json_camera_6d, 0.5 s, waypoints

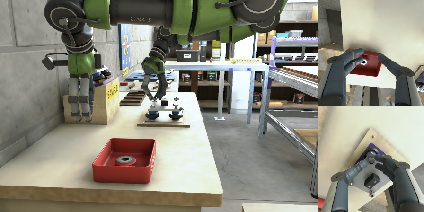R -17 -40 1065, 1 97 25, 78 -16 61, 17, tips 0 -17 144, 12 17 147, -12 17 147. L -169 14 634, 0 97 24, 0 -24 97, 32, tips 0 25 145, 12 -25 146, -12 -25 147. Base. Camera 291, 0 -97 -24
{"right": {"position": [-0.017, -0.040, 1.065], "rotation": [-0.631, -0.184, 0.754, 0.776, -0.163, 0.609], "gripper": 0.017, "thumb": [0.000, -0.017, 0.144], "index": [0.012, 0.017, 0.147], "middle": [-0.012, 0.017, 0.147]}, "left": {"position": [-0.169, 0.014, 0.634], "rotation": [-1.000, 0.003, -0.002, -0.002, -0.244, 0.970], "gripper": 0.032, "thumb": [0.000, 0.025, 0.145], "index": [0.012, -0.025, 0.146], "middle": [-0.012, -0.025, 0.147]}, "base": [0.000, 0.000, 0.000]}

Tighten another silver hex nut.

{"right": {"position": [-0.015, -0.040, 1.064], "rotation": [-0.955, 0.070, -0.289, -0.298, -0.230, 0.927], "gripper": 0.021, "thumb": [0.000, -0.019, 0.145], "index": [0.012, 0.018, 0.147], "middle": [-0.012, 0.018, 0.147]}, "left": {"position": [-0.170, 0.014, 0.634], "rotation": [-1.000, 0.003, -0.002, -0.002, -0.243, 0.970], "gripper": 0.032, "thumb": [0.000, 0.025, 0.145], "index": [0.012, -0.025, 0.146], "middle": [-0.012, -0.025, 0.146]}, "base": [0.000, 0.000, 0.000]}
